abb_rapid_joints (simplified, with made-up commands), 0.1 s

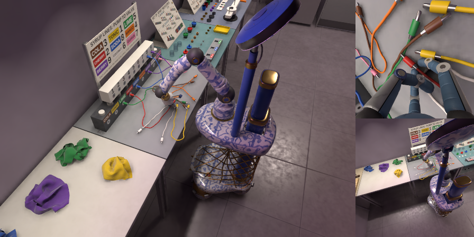R joints -18 30 5 117 -37 58 -33, 419 20 868, -7 -54 -84, 10 83 -55, 25, tips 0 28 102, 14 8 146, -15 8 146. Torso joints 497. Base. Camera -143 1226 2169, 27 -62 -74, -92 -39 -1
MoveAbsJ [-18.5,30.2,5.0,117.0,-37.4,57.5,-32.7], v10, fine, tool0;
g_MoveTo 25.0;
Set_thumb [0.0,28.2,102.3];
Set_index [14.5,7.8,146.2];
Set_middle [-14.8,8.1,146.0];
Set_torso [497.2];
Set_base [0.0,0.0,0.0];

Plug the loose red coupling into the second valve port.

MoveAbsJ [-18.4,30.2,5.0,117.3,-37.4,57.4,-32.6], v20, fine, tool0;
g_MoveTo 26.2;
Set_thumb [0.0,28.1,101.5];
Set_index [15.5,9.8,147.2];
Set_middle [-14.8,9.1,148.0];
Set_base [-0.1,0.0,0.0];
